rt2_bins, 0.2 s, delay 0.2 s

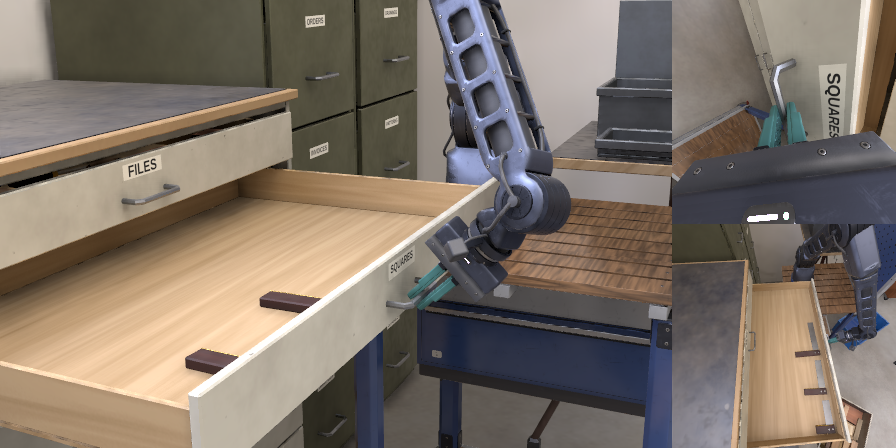R 50 531 877, 72 -1 -70, 70 0 72, 10. Camera -384 1650 1328, 44 -86 -27, -89 -45 -2

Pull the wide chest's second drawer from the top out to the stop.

0 128 128 128 128 128 128 191
